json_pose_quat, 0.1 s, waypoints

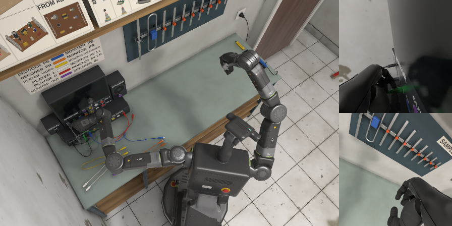R 501 58 527, 0 0 -100, 87 50 0, 8, tips 18 31 106, 18 64 108, 7 43 74, -10 40 66, -22 39 60. L 217 860 141, 17 55 -81, 74 -62 -26, 2, tips 14 -35 106, 18 -59 109, 6 -45 62, -10 -43 56, -22 -42 51. Base. Camera -344 287 1604, 45 1 -89, 15 -99 6
{"right": {"position": [0.501, 0.058, 0.527], "rotation": [0.000, 0.501, 0.866, 0.000], "gripper": 0.008, "thumb": [0.018, 0.031, 0.106], "index": [0.018, 0.064, 0.108], "middle": [0.007, 0.043, 0.074], "ring": [-0.010, 0.040, 0.066], "little": [-0.022, 0.039, 0.060]}, "left": {"position": [0.217, 0.860, 0.141], "rotation": [0.232, -0.877, -0.372, -0.198], "gripper": 0.002, "thumb": [0.014, -0.035, 0.106], "index": [0.018, -0.059, 0.109], "middle": [0.006, -0.045, 0.062], "ring": [-0.010, -0.043, 0.056], "little": [-0.022, -0.042, 0.051]}, "base": [0.000, 0.000, 0.000]}

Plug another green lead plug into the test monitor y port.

{"right": {"position": [0.500, 0.059, 0.527], "rotation": [0.000, 0.507, 0.862, -0.002], "middle": [0.007, 0.043, 0.073], "little": [-0.021, 0.039, 0.060]}, "left": {"position": [0.217, 0.860, 0.140], "rotation": [0.230, -0.879, -0.369, -0.195], "gripper": 0.009, "thumb": [0.014, -0.029, 0.107], "index": [0.017, -0.065, 0.108], "middle": [0.006, -0.045, 0.064], "ring": [-0.010, -0.042, 0.057], "little": [-0.022, -0.041, 0.052]}}
